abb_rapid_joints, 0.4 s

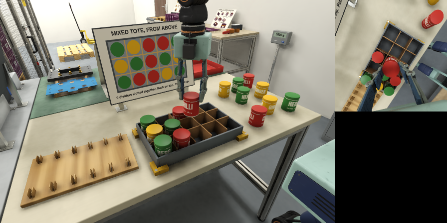R joints -34 21 -14 111 6 49 61, 439 163 165, -1 -1 -100, -70 -71 1, 52. Torso joints 376. Base. Camera -17 454 436, 77 -35 -53, -43 -90 -4
MoveAbsJ [-34.1,21.4,-14.3,111.3,6.2,48.6,61.3], vmax, fine, tool0;
g_MoveTo 51.9;
Set_torso [375.5];
Set_base [0.0,0.0,0.0];

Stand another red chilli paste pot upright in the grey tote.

MoveAbsJ [-35.2,21.7,-13.7,111.1,6.4,48.4,62.7], vmax, fine, tool0;
g_MoveTo 44.2;
Set_base [0.0,0.2,0.0];
